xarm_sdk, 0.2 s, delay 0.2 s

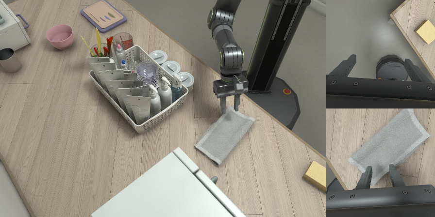R 486 -285 82, 32 11 -94, 31 -95 -1, 38. L 641 234 232, 0 0 -100, 0 -100 0, 110. Camera 1094 -447 953, -56 -8 -82, -9 100 -3
right.set_servo_cartesian([486.5, -284.7, 81.9, -179.5, -19.9, 17.7])
right.set_gripper_position(297)
left.set_servo_cartesian([641.1, 234.4, 232.2, -179.9, 0.1, 0.0])
left.set_gripper_position(850)

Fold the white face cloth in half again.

right.set_servo_cartesian([473.9, -265.6, 75.5, -182.6, -19.8, 35.0])
left.set_servo_cartesian([641.1, 234.2, 232.2, -179.9, 0.1, 0.0])
